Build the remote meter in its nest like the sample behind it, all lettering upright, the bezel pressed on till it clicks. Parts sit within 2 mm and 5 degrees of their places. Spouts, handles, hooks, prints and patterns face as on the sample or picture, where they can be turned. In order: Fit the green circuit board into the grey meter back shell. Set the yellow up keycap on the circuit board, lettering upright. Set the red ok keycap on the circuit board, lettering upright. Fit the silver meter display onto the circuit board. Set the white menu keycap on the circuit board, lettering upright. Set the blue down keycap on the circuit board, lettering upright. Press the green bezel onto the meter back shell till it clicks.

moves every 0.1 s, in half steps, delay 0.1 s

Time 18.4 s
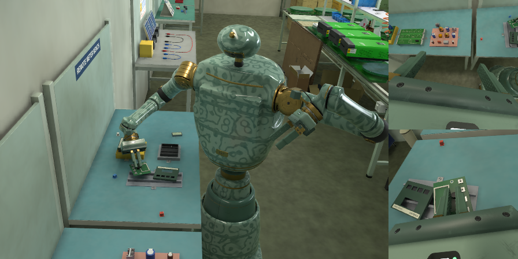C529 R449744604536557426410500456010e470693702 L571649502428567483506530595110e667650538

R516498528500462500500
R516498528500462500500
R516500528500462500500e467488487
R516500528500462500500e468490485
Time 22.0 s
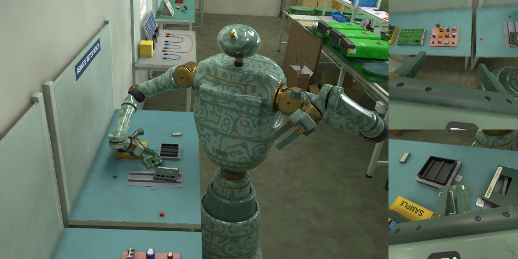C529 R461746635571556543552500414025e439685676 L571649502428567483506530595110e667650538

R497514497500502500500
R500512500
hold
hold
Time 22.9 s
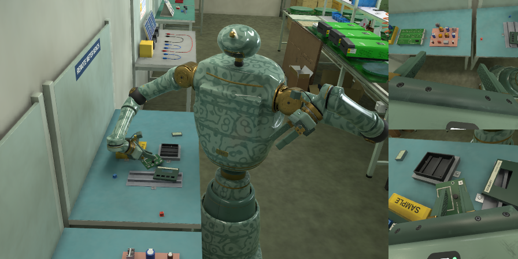C529 R461750635571556543551500414025e441689675 L571649502428567483506530595110e667650538

R507526503
R504516501
R502506501
hold
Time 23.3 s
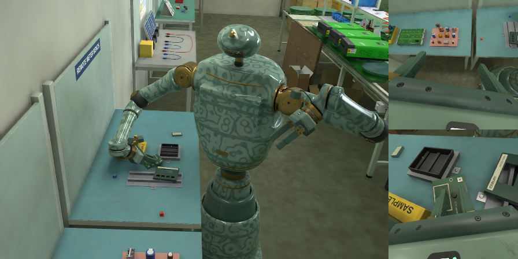C529 R462755636571556544552501414025e442691674 L571649502428567483506530595110e667650538

hold
R500500500499500502484
hold
R502500501500500500500
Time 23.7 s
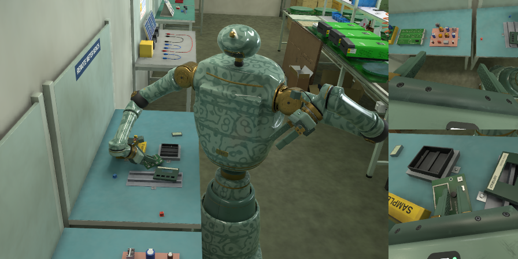C529 R463755636570556543552501414011e442691674 L571649502428567483506530595110e667650538

hold
hold
R500500500500500500497
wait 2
R499490502
R499480502
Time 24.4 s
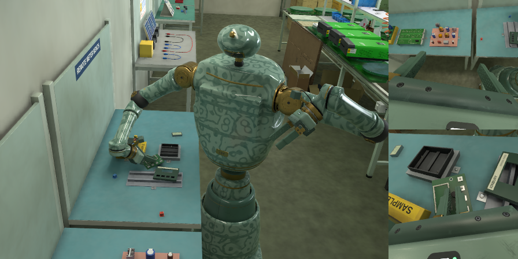C529 R463754636571556543552501414010e442691674 L571649502428567483506530595110e667650538

R500466500
R498458499500496500500
R495466496499488502500
R493482492497480503500
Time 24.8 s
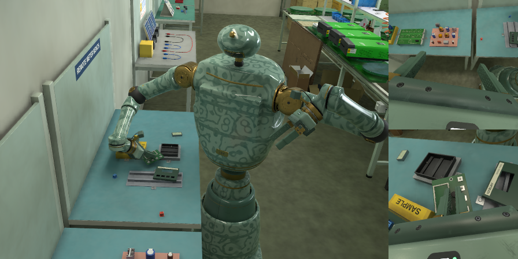C529 R462747635568557546555501417010e439685675 L571649502428567483506530595110e667650538

R492494491496472505500
R492498491496466505500e486498466
R495498496495464503500e485492467
R499498504495464503500
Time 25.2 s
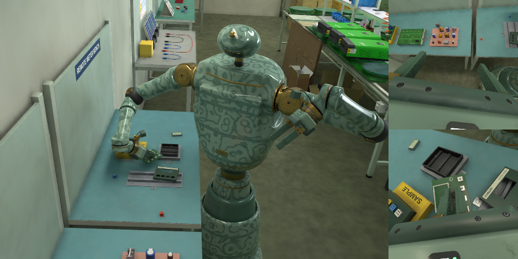C529 R461746634553561559574501432010e436685668 L571649502428567483506530595110e667650538

R507500513495466503500e490492487
R513500518495466503500e491490492
R522498528495466503500e494490501
R528498538493466502500
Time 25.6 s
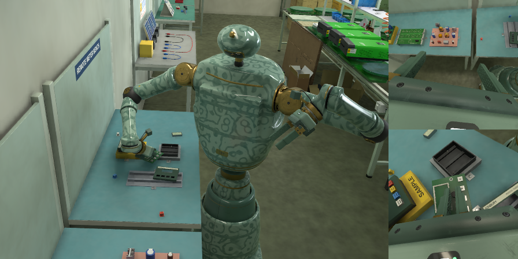C529 R463746638534564568589501454010e434683666 L571649502428567483506530595110e667650538

R535498549493466502500
R542498557493466502500
R548498562494466501500
R551498567494466501500
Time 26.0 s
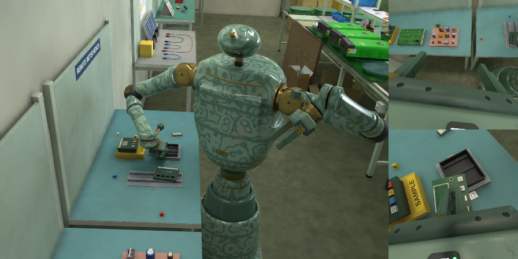C529 R472746650514569571598501480010e436683672 L571649502428567483506530595110e667650538

R550498566494470501500
R545498559496474499500e519512528
R531502538497482500500
R516508518
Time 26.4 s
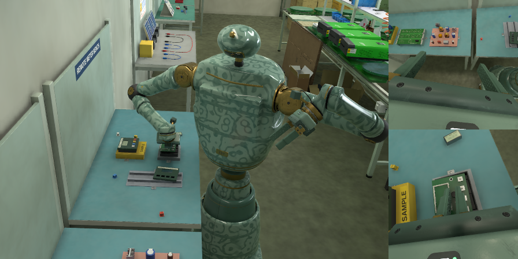C529 R482746662500571570600501499010e439685677 L571649502428567483506530595110e667650538

R505512507500498500500
R502514501
R500510500
hold
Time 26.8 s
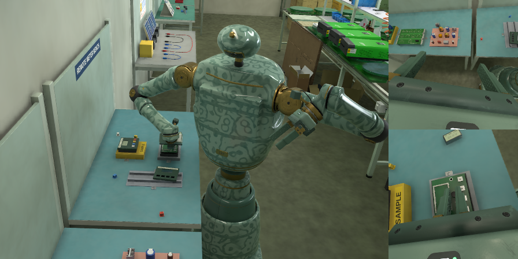C529 R482749663499571570600501500010e440686678 L571649502428567483506530595110e667650538

hold
R500502500
R500504500
R500508500
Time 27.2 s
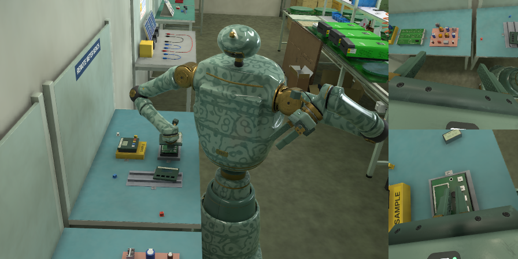C529 R482749663499571570600501500010e441687678 L571649502428567483506530595110e667650538

R498512499503500500500
R500516500
R500518500
R500512500
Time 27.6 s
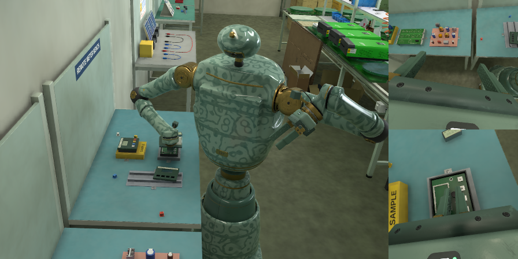C529 R482753662499570571600501500010e442689677 L571649502428567483506530595110e667650538

R502506501
hold
hold
R500500500
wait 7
R500500500500500500509
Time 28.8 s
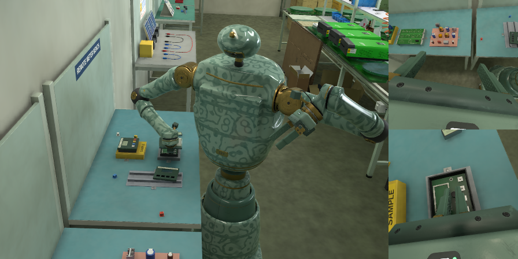C529 R482753662499570571600501500010e442689677 L571649502428567483506530595110e667650538

hold
hold
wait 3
R500496500
R500492503
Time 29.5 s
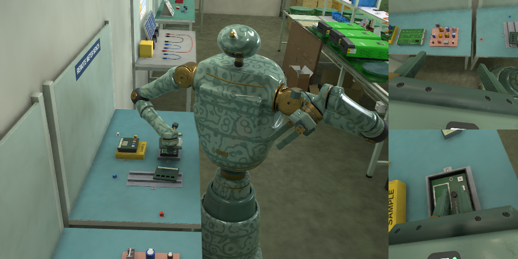C529 R482753662499570571600501500019e442689677 L571649502428567483506530595110e667650538

R499478502
R497462500
R483450499500496500500
R463446501500490500500
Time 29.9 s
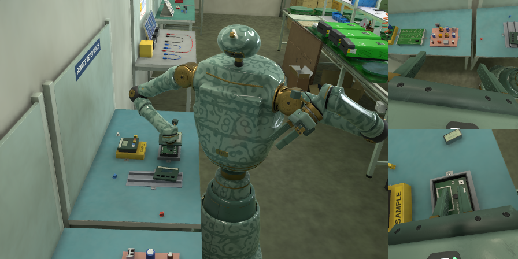C529 R481745662498570571600501501019e438684677 L571649502428567483506530595110e667650538

R432452505503484500500
R404462505504478501500
R390476506504476501500
R386490508504474501504
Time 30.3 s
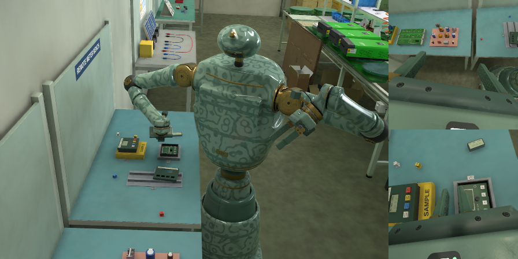C529 R462737663488569571599501516019e433669679 L571649502428567483506530595110e667650538

R389498511504472501500
R395502513504470501503
R405504513505470504500
R413502515505472504500
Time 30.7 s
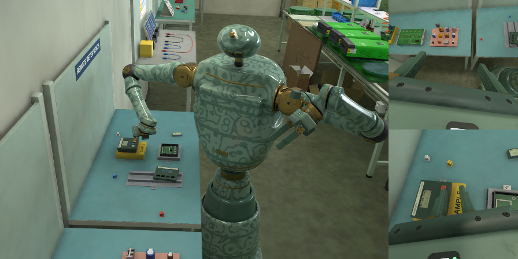C529 R439737666472566570593500537026e432659682 L571649502428567483506530595110e667650538

R425502520503472503500
R436502523503470503500
R447502527503470503500
R459502529503472503500
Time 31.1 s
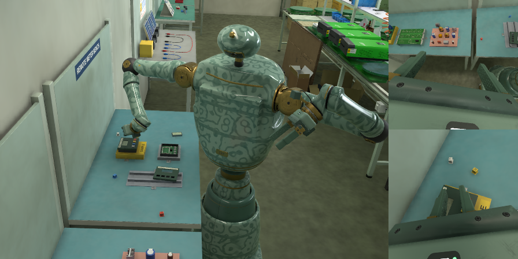C529 R424737671456564564583500556026e432651684 L571649502428567483506530595110e667650538

R474502533503472503500
R484502536502472504500
R493502541502472504500
R503502544502474504500
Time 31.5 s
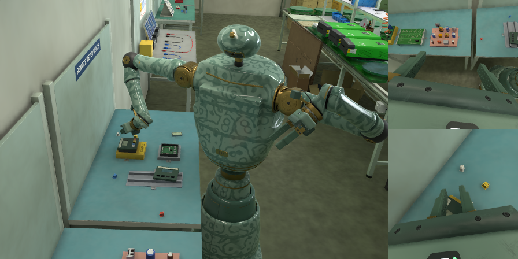C529 R420738679442561554569501573026e432645685 L571649502428567483506530595110e667650538

R515502545502474504500
R522500546503472503500
R528500548503472503500
R533502552502472504500
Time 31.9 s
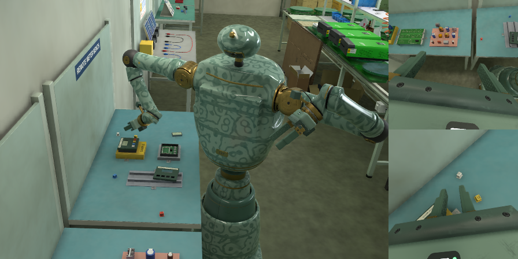C529 R424738689431558542552500585026e432644685 L571649502428567483506530595110e667650538

R535506549500474503500
R533512542500478503500
R522522528500486503500
R513532516502494501500
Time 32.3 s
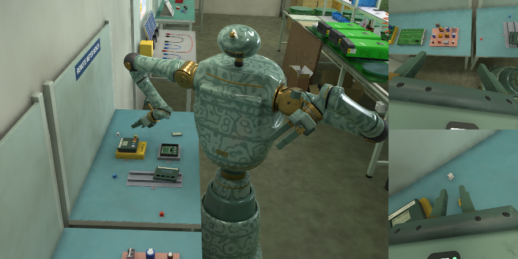C529 R431741698423557530537501593026e434650688 L571649502428567483506530595110e667650538

R505536507502498501500
R502534501
R501524498
R500512500
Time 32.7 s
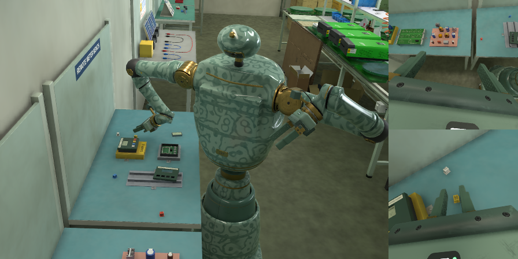C529 R431748698423556530536501593026e436657690 L571649502428567483506530595110e667650538

hold
R500500500
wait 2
R499504502
R497512500
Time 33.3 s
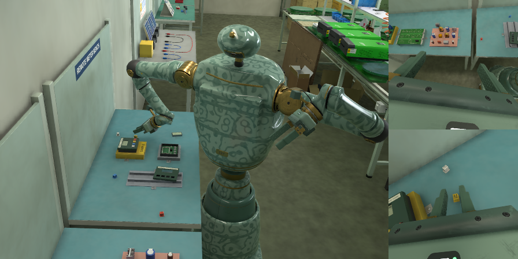C529 R431749699423556530537501593026e436658690 L571649502428567483506530595110e667650538

R494522501
R493530502
R495524503
R496514502
